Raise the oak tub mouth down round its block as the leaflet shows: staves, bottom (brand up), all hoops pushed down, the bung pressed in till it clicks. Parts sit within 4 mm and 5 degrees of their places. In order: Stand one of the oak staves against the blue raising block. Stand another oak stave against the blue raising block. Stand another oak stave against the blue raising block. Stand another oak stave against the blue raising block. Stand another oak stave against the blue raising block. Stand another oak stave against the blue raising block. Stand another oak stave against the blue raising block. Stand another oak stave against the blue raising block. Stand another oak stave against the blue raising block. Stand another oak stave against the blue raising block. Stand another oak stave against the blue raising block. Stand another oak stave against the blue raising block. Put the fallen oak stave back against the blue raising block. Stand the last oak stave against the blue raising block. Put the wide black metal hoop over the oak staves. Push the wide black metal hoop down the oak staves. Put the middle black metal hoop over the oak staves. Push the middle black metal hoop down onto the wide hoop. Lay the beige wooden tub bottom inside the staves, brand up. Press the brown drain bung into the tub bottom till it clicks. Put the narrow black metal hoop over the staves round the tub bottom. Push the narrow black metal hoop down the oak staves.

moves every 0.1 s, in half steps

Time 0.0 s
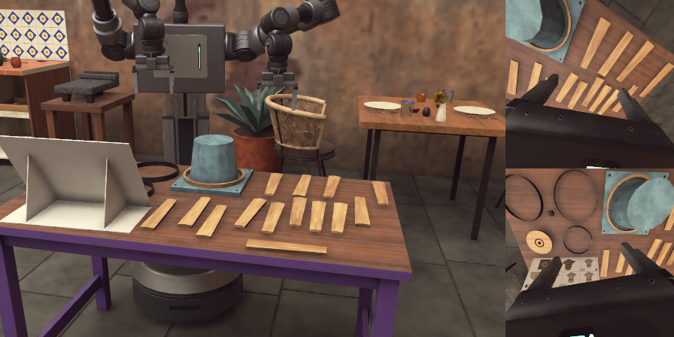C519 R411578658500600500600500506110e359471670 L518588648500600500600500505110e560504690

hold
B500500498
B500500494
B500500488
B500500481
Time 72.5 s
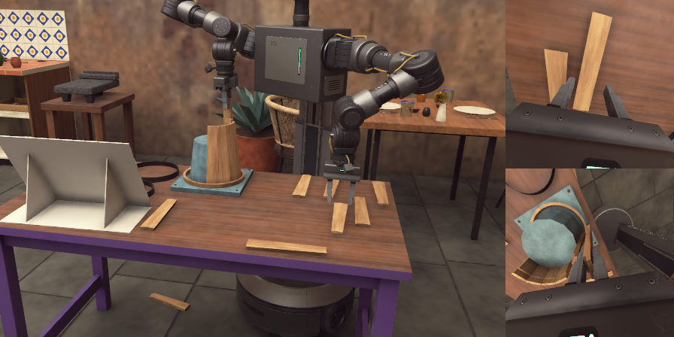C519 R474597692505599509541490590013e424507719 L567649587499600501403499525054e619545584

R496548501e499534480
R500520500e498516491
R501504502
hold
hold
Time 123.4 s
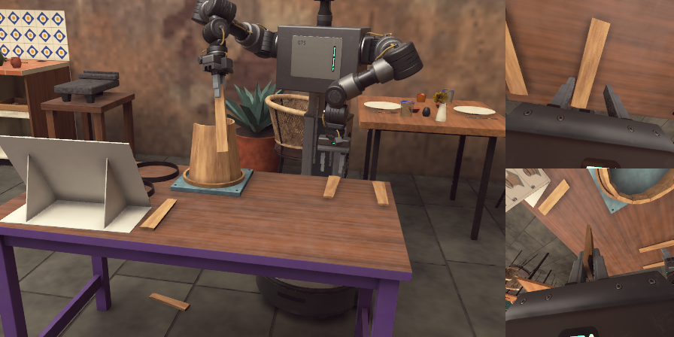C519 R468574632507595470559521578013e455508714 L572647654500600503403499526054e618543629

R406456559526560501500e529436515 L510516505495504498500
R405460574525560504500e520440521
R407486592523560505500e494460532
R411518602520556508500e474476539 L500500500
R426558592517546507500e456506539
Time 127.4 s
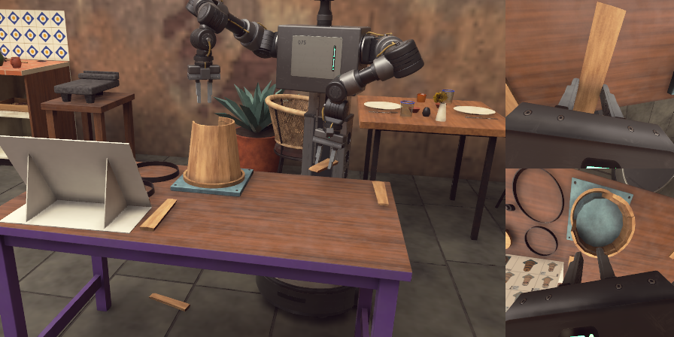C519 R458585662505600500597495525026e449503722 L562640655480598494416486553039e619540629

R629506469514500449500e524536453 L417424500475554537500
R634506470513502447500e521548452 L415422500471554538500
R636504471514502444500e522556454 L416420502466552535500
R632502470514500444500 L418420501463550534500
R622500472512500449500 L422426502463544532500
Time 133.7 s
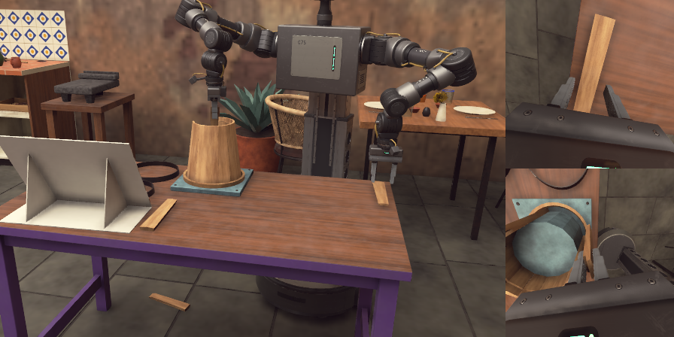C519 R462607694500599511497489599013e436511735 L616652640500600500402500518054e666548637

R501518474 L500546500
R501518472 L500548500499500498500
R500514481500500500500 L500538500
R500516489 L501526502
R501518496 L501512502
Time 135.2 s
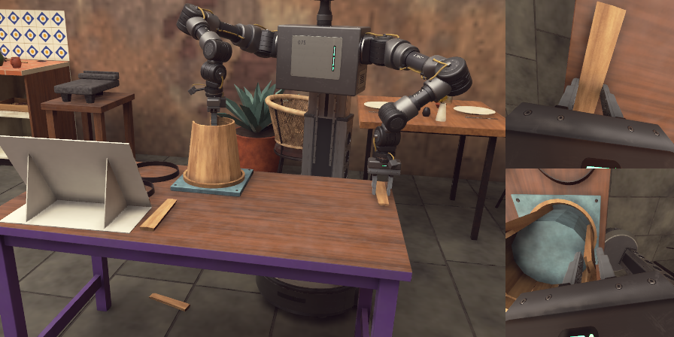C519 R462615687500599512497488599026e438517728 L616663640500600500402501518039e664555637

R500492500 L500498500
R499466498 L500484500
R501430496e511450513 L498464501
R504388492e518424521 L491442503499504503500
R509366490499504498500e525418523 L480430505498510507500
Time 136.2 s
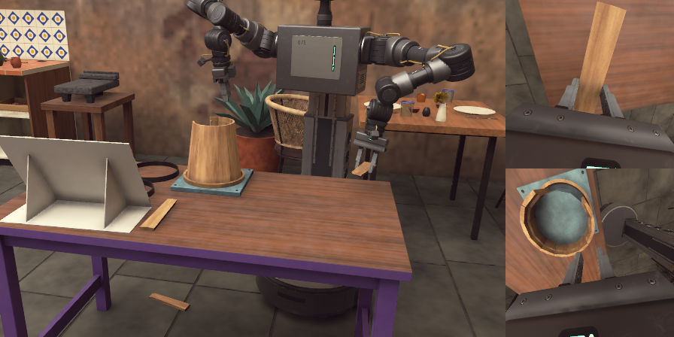C519 R478586675518597514528481594027e449501724 L595639642479598494415485550039e664543636

R614504426522566471500e532556434 L391434511477550531500
R614504426524566472500e536560434 L389432510473550531500
R611504425529564473500 L388434508471548532500
R609504423532562472500 L391436509468546530500
R609502423535558473500 L395436509466544529500
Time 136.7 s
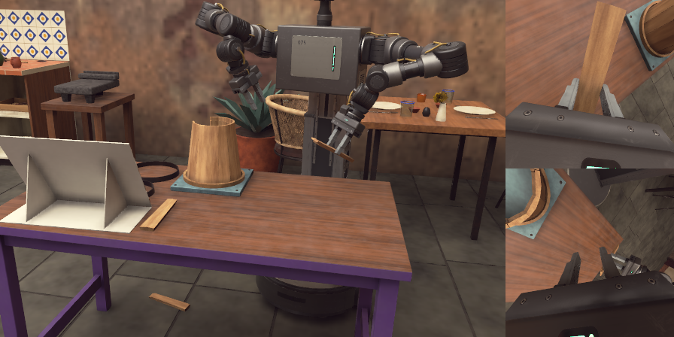C519 R507586655550585517566451557036e460516707 L566621644449585487451483585039e657541633

R602502430537552474500 L401438509464540525500
R591500438534546477500 L414444509468534522500e468504488
R561500457524532485500 L441462506478522516500e479504495
R532500478514516491500 L467480503486512509500
R512500492505508496500 L488492502
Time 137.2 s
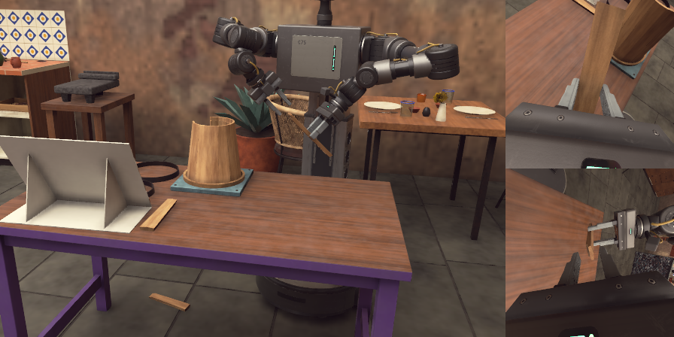C519 R526586642568572517569430519036e475527695 L548610646432572484475499597039e650543631

hold
hold
hold
R503504501 L500500500
R509510501
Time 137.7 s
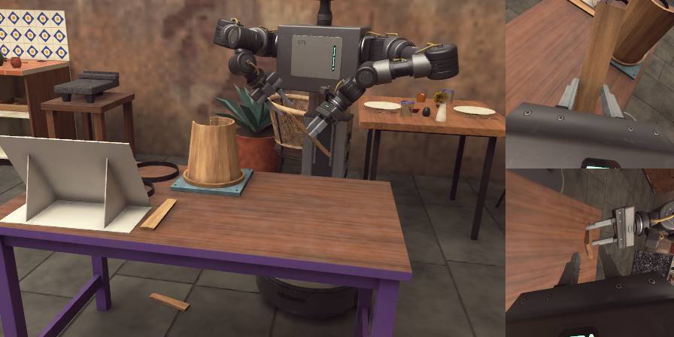C519 R527587641569571516569429517036e475528695 L547609646432571483477500597039e650543631

R520524503
R530536506
R535542509
R534538507
R525526506
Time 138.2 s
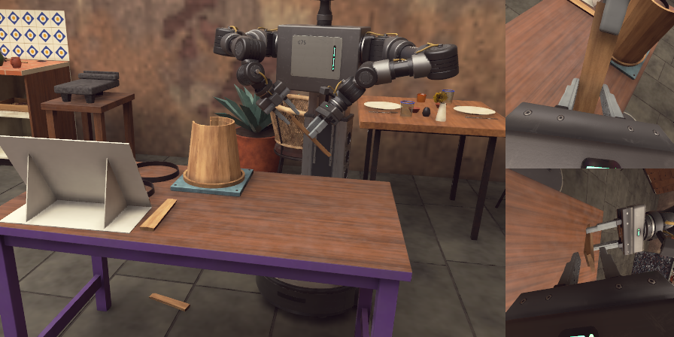C519 R534595643569571517569429517036e474536694 L547609646432571483477500597039e650543631

R514514504
R505506502502500499500
R503502501502500499464
R500500500
hold
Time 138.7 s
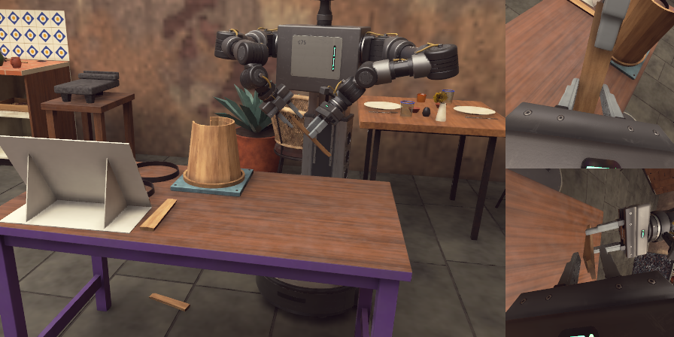C519 R537597643569570517568429516036e475538694 L547609646432571483477500597039e650543631

hold
hold
hold
L501500502500500500515
hold
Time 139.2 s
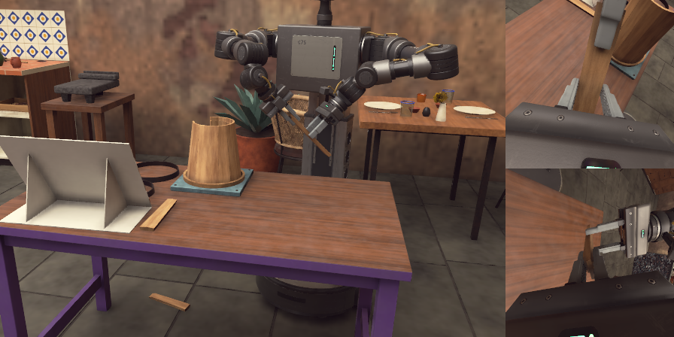C519 R536597643569570517568429516013e475538694 L547609646432571483477500597048e650543631

hold
hold
L503496501
L514484504
L530470506499500498500
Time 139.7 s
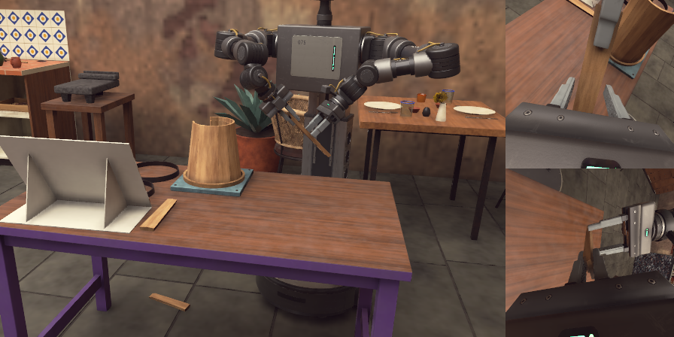C519 R536597643569570517569429516013e475538694 L549607646432571483477500597054e651542632

R501498502 L546460505500504487500
R500494506497498499500 L556454503500508477500
R493482528492492501500 L558460496502510463500
R485468554485484505500 L556468491502514451500
R473448586475474509500e415466549 L555472487504516446500e456400513
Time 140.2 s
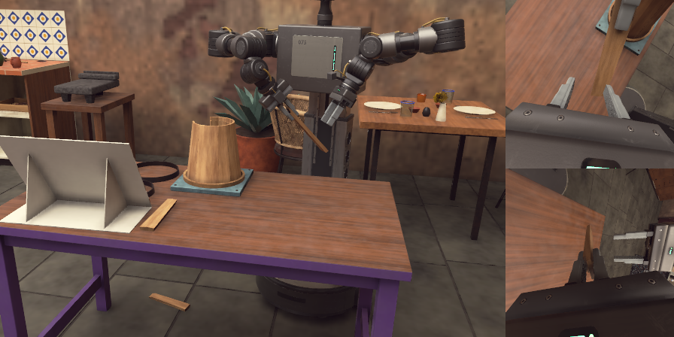C519 R535593651565574517569433527013e468537697 L564598646454588489487505599054e653523634

R464436608470464513500e408448562 L557470486505516443500e453410512
R455432618467458514500e418438567 L561468487506516445500e450422515
R449436614467454516500e432420571 L559466488509518448500
R441448602471452514500e447414572 L547472490508514457500
R435456591474450516500 L533480492506510468500e458458513
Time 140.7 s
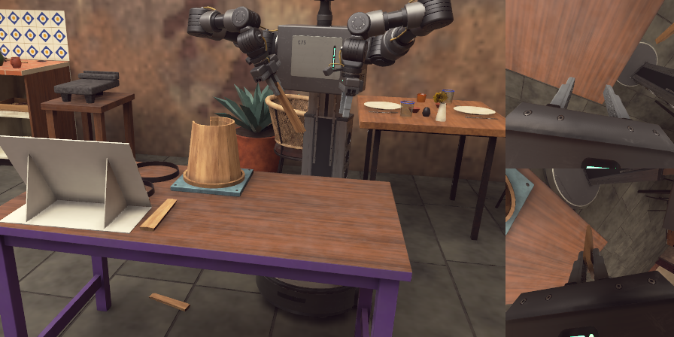C519 R521577679548586515557456569013e448519715 L578590642494600499502501600054e641504638

R426464579474448516500e467424569 L520490495504506482500e472466512
R418470569474448518500e475422573 L508494497e484476510
R414480558478448516500e482432568 L502498499501502497500
R407486548481446517500e488434568
R399496533483446519500e493442560
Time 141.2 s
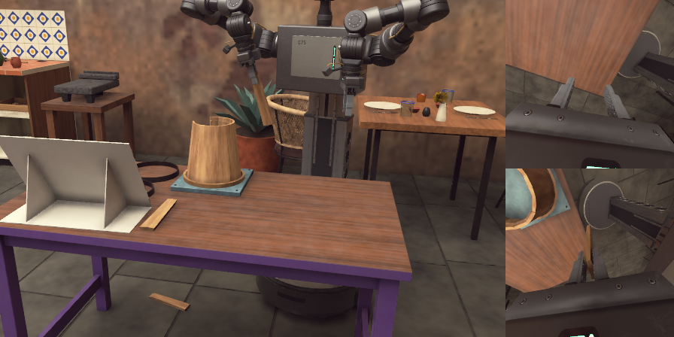C519 R499572695528595513521481596013e441501734 L579589642500600501505499600054e638499640

R392504523485446518500e500444555
R385514511487446517500e503456544
R377522501488446519500e508462533
R371532490490444520500e508478516
R370542480492446520500e501498502
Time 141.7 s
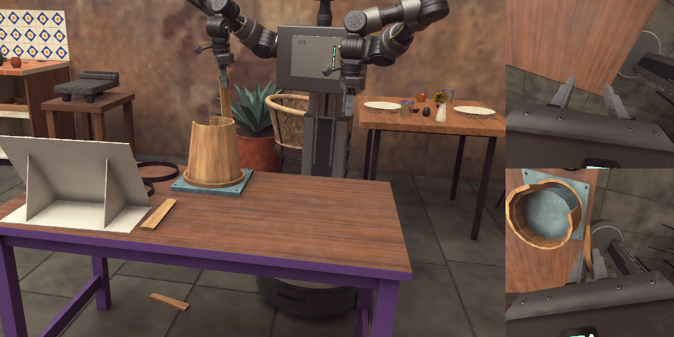C519 R468578696506599511475491596013e441491744 L579589642500600501505500600054e638499640

R382566474495454517500 L500500500
R402590475496464514500
R437608484500478511500
R469608492500490506500
R490580497499496503500
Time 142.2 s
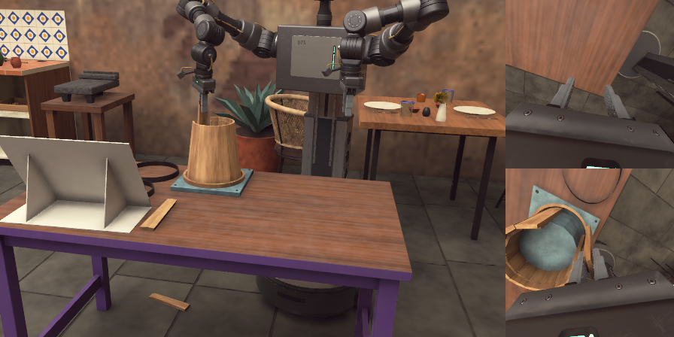C519 R450602692495599510454489588013e437503738 L579589642500600501505499600054e638499640

R499546498
R501520502
hold
hold
hold
R501502497
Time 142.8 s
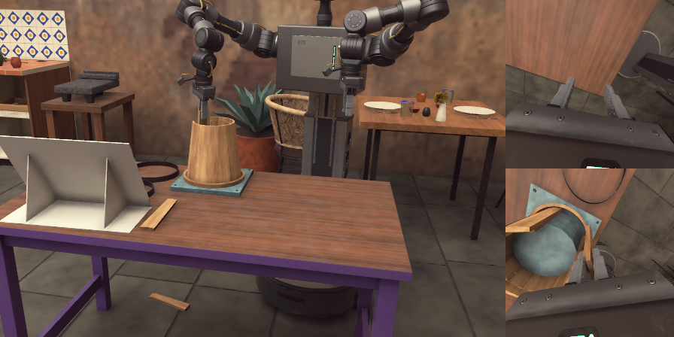C519 R450606692495599509454490588013e436507737 L579589642500600501505499600054e638499640

R504504494
R508508487
R510512481501502502500
R514516478
R514516478e510522473
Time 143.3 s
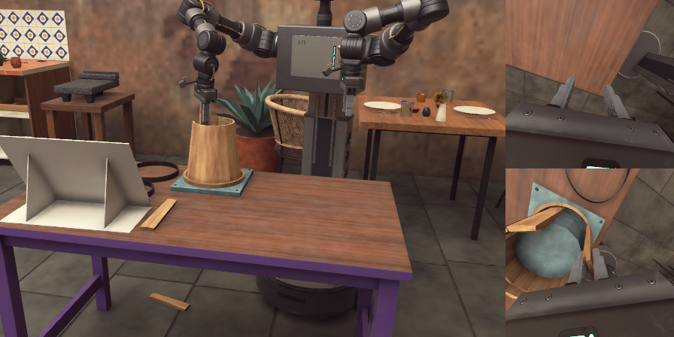C519 R452609688495599510455489588013e438509732 L579589642500600501505499600054e638499640

R509516484e502530480
R505516490500500500500e499526485
R501520496e500520489
R501522497e502518489
R502516499500500500500
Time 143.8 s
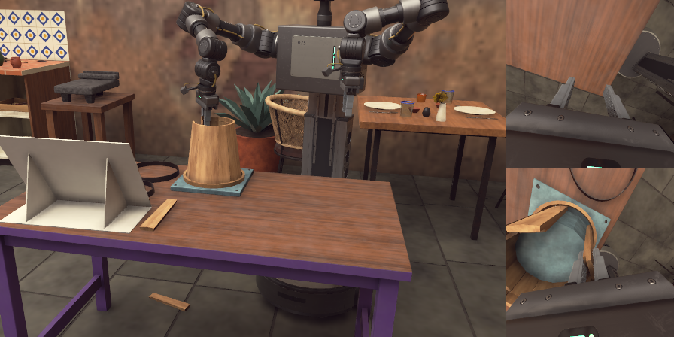C519 R453613685494599510455489588013e438515728 L579589642500600501505499600054e638499640

R502508499
R502504499500500500500
R502502499500500500513
hold
hold
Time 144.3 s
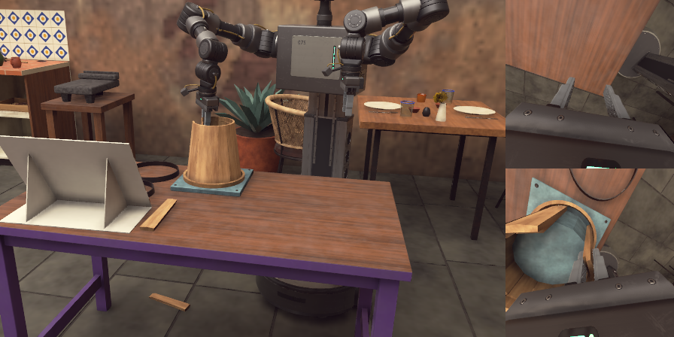C519 R454615685494599511455488588013e438516728 L579589642500600500505500600054e638499640

hold
hold
hold
R500496500
R499482498
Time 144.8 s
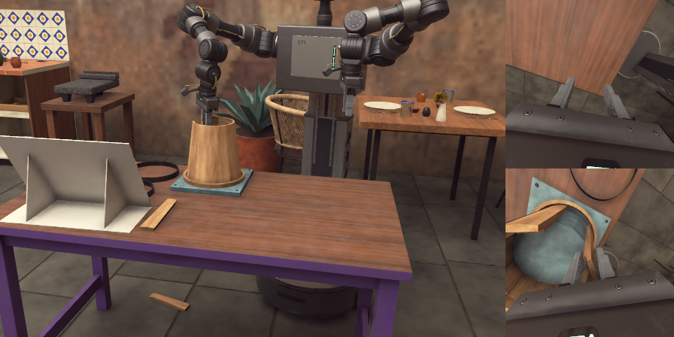C519 R454615685494599511455488588026e438516728 L579589642500600501505499600054e638499640

R503462497500498500500
R512434498499488498500
R520418503501472496500
R531430517500450494500
R542456528499430492500
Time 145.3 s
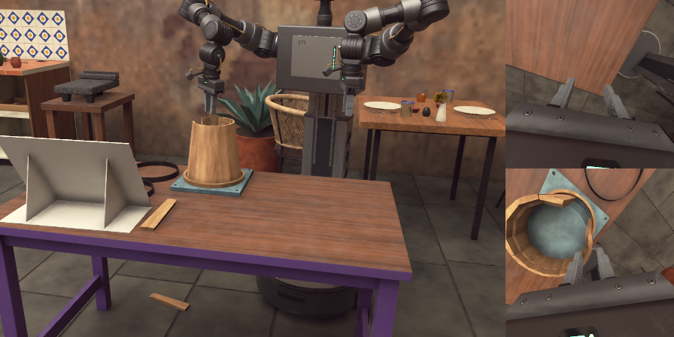C519 R459598687495600508432490573026e440506732 L579589642500600501505499600054e638499640

R546472535499418492500e500466525
R547476536499412492536e502468525
R549476538499410492500e500472525 L501500502
R551476537499410492500e500476523 L504500505500502500500
R551476537497410492500e502476523 L510496518498508501500
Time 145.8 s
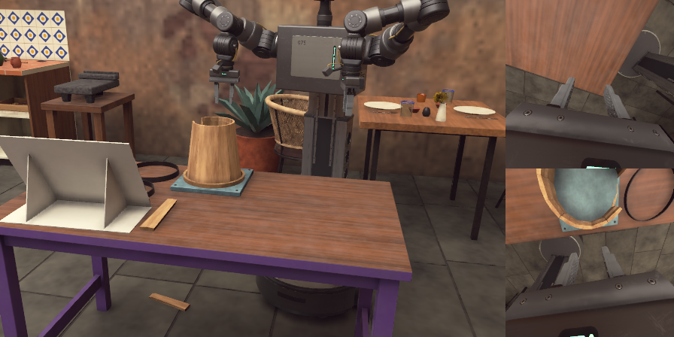C519 R472592696497600504400497500050e440498738 L580589643500600501506499600054e638499640

R549478538497412492500e503476520 L516494533498514501500
R546478535498420494500 L522492543499518498500
R538480529497430497500 L523492547499520498500
R526488520499450496500 L517496536500516500500
R514494510499474498500 L509496520500508500500
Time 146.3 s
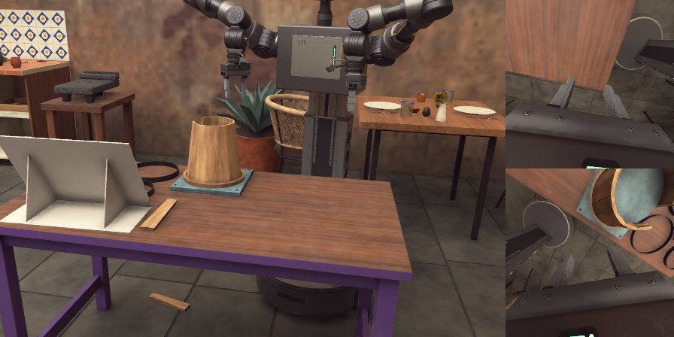C519 R482587704499600500418500443062e440493743 L585587653500600499520501598054e641496641

R505498502500490500500 L503498508
L501500502502502499500
hold
hold
hold
B500500504
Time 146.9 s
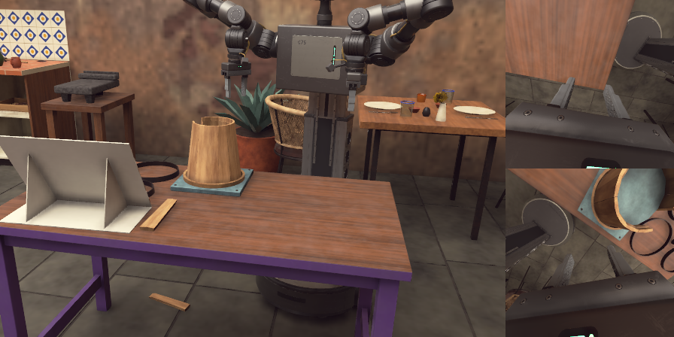C519 R482587704499600500419499441062e441493742 L585587653500600500522500598054e642496642

B500500511
B500500519
B500500527
R504498499 B500500535
B500500542
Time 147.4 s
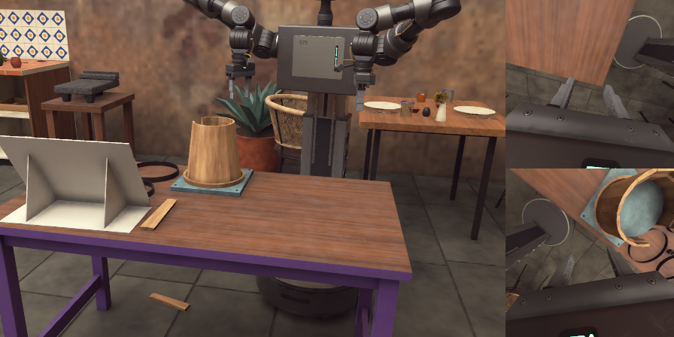C519 R487587697499600500424499435062e443493732 L594587654500600500514500599054e651496647

R502500499 L502500499 B500500548
L502500501 B500500554
L502500502 B500500561
B500500566
R502498500 L502500500500498500500 B500500571
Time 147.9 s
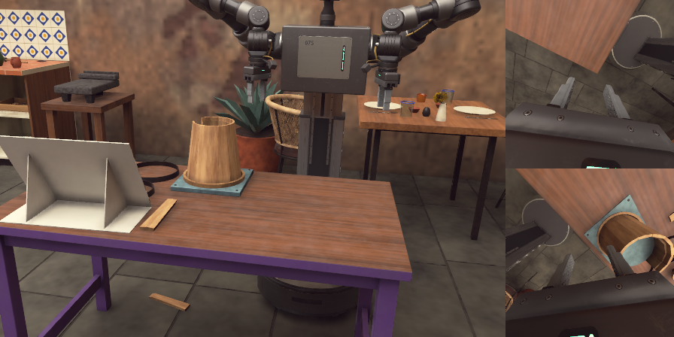C519 R504587679499600500439499420062e454493704 L618587660500600500493500600054e675496665

B500500575
R502500500 B500500578
B499500580
B499500583
L502498502 B500500584
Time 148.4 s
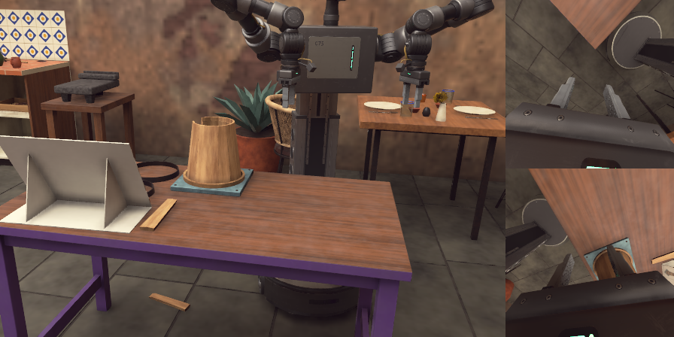C519 R534587662499600500465499406062e478493671 L647587676500600500463500593054e701496698

B500500584
B500500584
B500500584
L499500502 B500500582
B500500579
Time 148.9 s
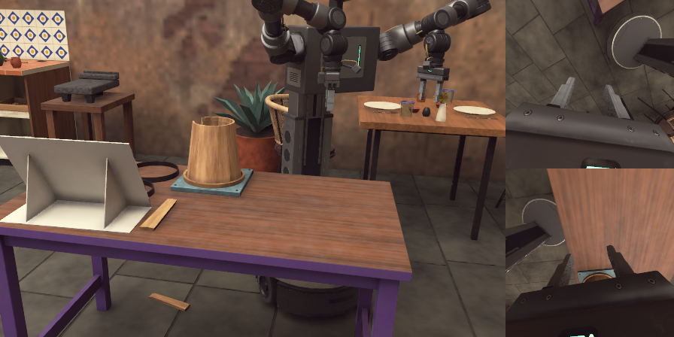C519 R569587653500600499496499400062e513493645 L673587702500600500436500577054e717496740

B500500576
B500500571
B500500567
B500500561
L499500499 B499500556
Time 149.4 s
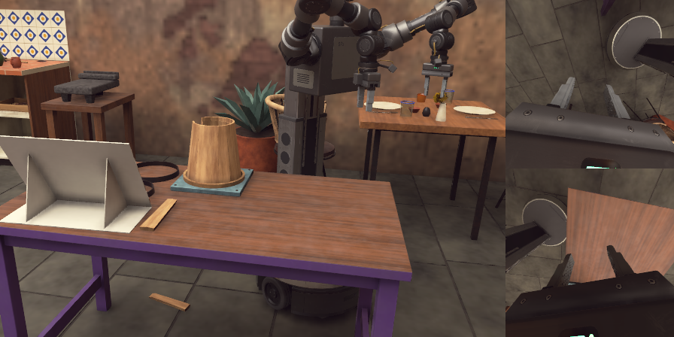C519 R599587655500600499522499402062e548493632 L687587729500600500418500558054e720496777

B499500550
R497498500 B500500543
B500500535
B500500529
L498498497 B500500521
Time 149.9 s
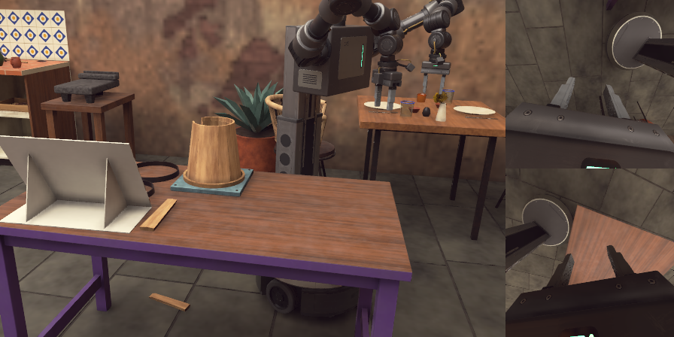C519 R616587660500600499537499407062e568493629 L691587746500600500411500545054e717497798

R497500499 B500500512
L499500498500502500500 B500500505
L499500498 B496500501
B490500500
B482500500
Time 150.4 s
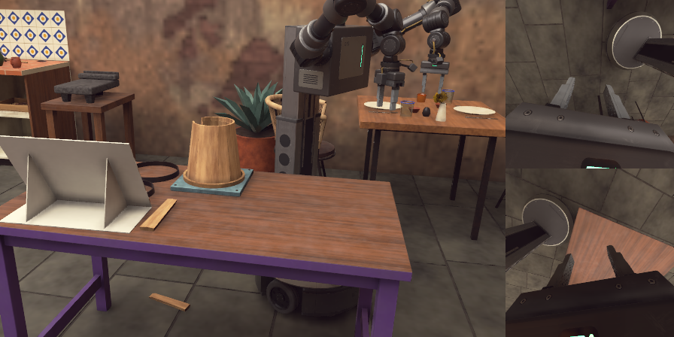C519 R617588661500600499539500408062e570493630 L691588749500600500410500543054e714496802

B475500500
B468500500
B462500500
B455500500
B449500500
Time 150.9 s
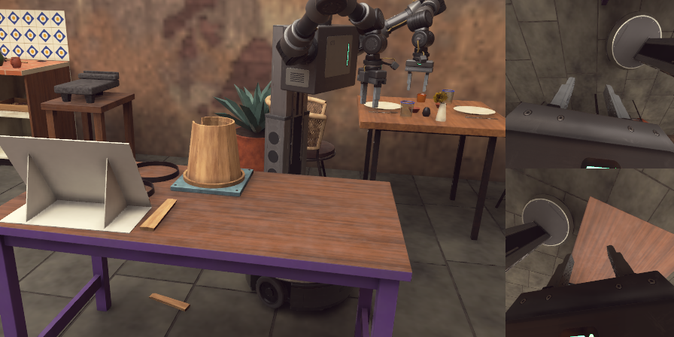C519 R603587673500600499539500408062e556493642 L676588761500600500410500544054e701496814

B444500500
B440500500
B436500500
B433500499
B430500499
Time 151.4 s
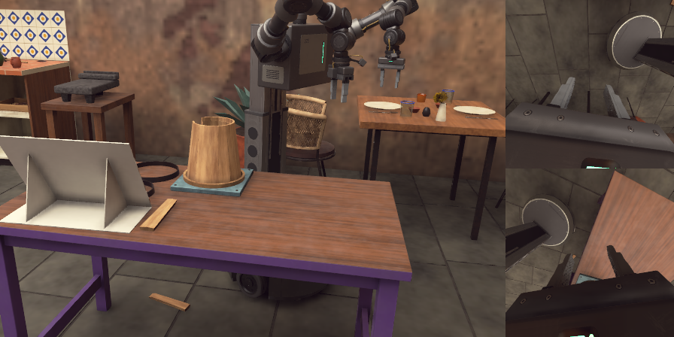C519 R578587694500600499538499408062e530493663 L651587782500600500410500544054e675496835

B428500499
B427500500
B426500499
R498500501 B428500499
B429500499
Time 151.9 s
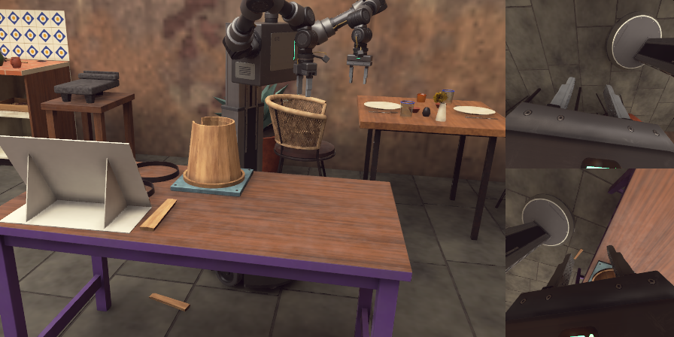C519 R547587719500600499538499408062e500493688 L621587807500600500410500544054e646496859

B430500500
B433500500
B437500500
B441500499
B446500499
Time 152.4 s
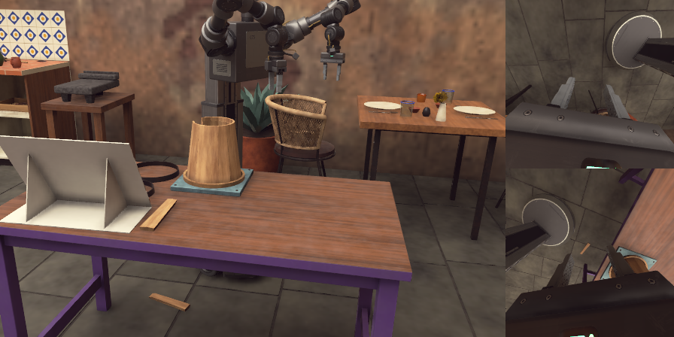C519 R522587740500600499538499408062e473493710 L596587828500600500410500544054e619496882

B451500499
B457500500
B465500500
B471500500
B478500500
